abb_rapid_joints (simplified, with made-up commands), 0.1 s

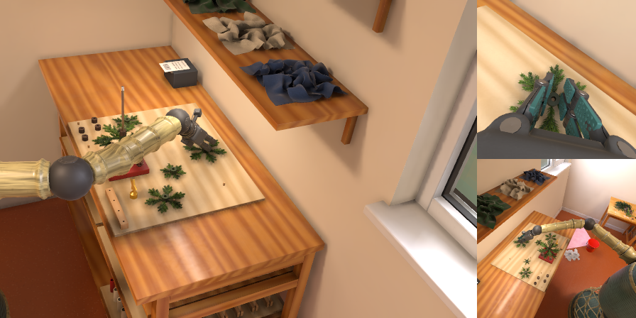R joints 96 11 76 65 -94 -38 -159, 1028 176 870, 54 45 -71, 64 -77 0, 21. Torso joints 514. Camera 699 -1456 2084, 21 77 -61, 98 -18 12
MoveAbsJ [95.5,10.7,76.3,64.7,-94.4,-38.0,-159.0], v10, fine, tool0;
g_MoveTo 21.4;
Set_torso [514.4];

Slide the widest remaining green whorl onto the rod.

MoveAbsJ [97.2,11.3,77.9,65.7,-93.8,-40.3,-159.3], v200, fine, tool0;
g_MoveTo 0.0;
Set_torso [515.4];
